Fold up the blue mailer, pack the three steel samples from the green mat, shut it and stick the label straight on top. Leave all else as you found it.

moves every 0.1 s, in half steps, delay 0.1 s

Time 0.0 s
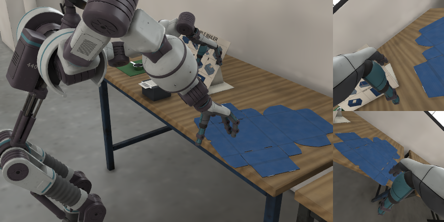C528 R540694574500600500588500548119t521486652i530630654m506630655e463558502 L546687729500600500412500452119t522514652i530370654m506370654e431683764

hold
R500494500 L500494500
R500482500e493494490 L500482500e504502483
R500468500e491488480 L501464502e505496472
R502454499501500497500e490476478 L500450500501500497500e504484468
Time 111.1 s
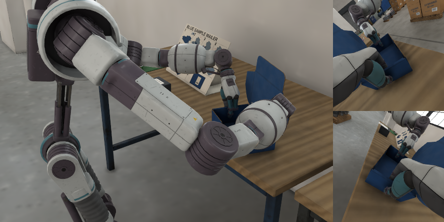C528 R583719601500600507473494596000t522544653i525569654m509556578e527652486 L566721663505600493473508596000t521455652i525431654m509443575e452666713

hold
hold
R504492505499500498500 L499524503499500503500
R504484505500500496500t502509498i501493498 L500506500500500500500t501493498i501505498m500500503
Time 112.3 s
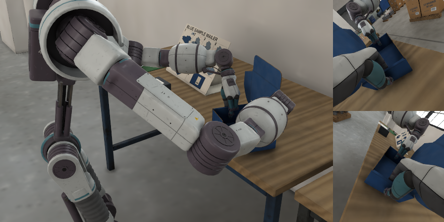C528 R583716602502600507473494596004t521540653i524572654m509555579e527651485 L566721663504600493474507596004t521460652i524427654m509444576e452666714

Rt500491500i498511501m500499509 Lt500508501i499490501m499500508
Rt500496500m500500505 Lm499501512
Rm500500503 Lm500501511
Ri500501500m499500503 Lm500499510
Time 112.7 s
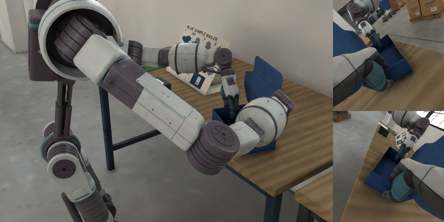C528 R583716602503600507473494596018t521530653i523584655m509554586e527651485 L566720663505600493474508596018t521470653i523415655m508446586e452666714

Lm500498510
Rm500500503 Lm500499510
Rm500500503 Lm499498510
Lm499498511
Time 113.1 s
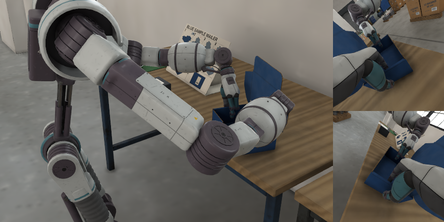C528 R583716602502600507473494596018t521530653i523585655m509553590e527651485 L566719664505600493474508596018t521470653i523415655m509448590e452666714

Rm500501502 Lm499497511
Rm500501502 Lm500496511
hold
Lm500495510
R504502500 Lm499495510
R506502499
Lm499495510
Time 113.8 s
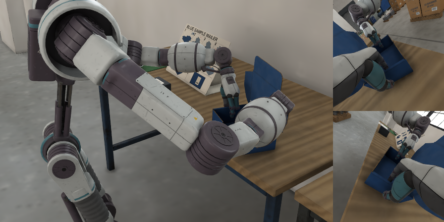C528 R583716602502600507473494596019t521530653i523585655m509554593e527651485 L566719664506600493474508596018t521470653i523415655m509447592e452666714

hold
hold
R504466498t500497500i499503500 L500486496t500503500i499497500e506488508
R504432498t500493500i499507500 L500450496t500506500i499493500m499496509
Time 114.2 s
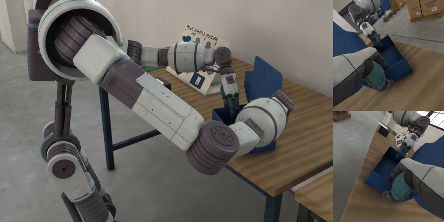C528 R583716602502600507473494596019t521530653i523585655m509554593e527651485 L566718664506600493474508596019t521470653i523415655m509446593e452666714

R506410498t500490500i499510500 L502420499t500509500i498490500
R497418493500502500500t500489500i499511500 L500412500t500510500i499489500m500503496
R490430476499506503500t500489500i499511500 L495424498499496503500t500511500i499489500m501504494
R486442458499512503500t501489500i500510500e488464448 L495438493499490503500t500511500i500489500m501504494
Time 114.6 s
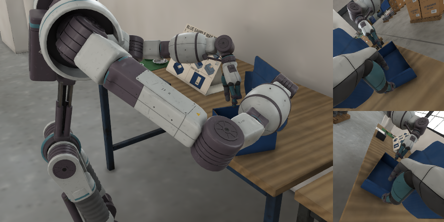C528 R584698601503600507474494596036t521519653i521597655m509554593e529645482 L567702663505600493474508596036t521480653i522403655m508444599e454660718

R483452435499520503500t500489500i500510500 L494456485501484502500t500512500i500490500m500501497
R479462417501524502500t500489500i500510500 L491470475501476502500t500511500i500490500m500500497
R474470405499526503500t500489500i500511500 L486488469499468503500t500511500i500489500m500499498
R471470399499528503500t500489500i500511500 L485498465499464503500t500511500i500489500
